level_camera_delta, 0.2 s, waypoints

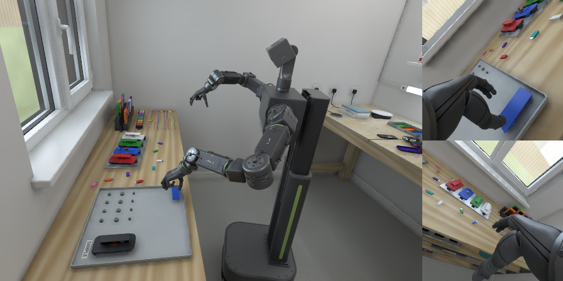R -38 442 1486, 0 100 1, -100 0 9, 81, tips 13 -11 103, 20 90 104, 5 89 105, -8 34 55, -18 33 50. L -116 666 920, 0 100 0, 100 0 -5, 44, tips 12 -11 105, 20 -68 105, 5 -68 105, -8 -34 55, -18 -33 50. Base. Camera 1525, 3 42 91, 100 -8 0

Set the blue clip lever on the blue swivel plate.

R500500500500500500499t500500500m500500500r500500499l500500499 L504496493500500500501t500501500i500499500m500500500r500500500l500500500 B500500500
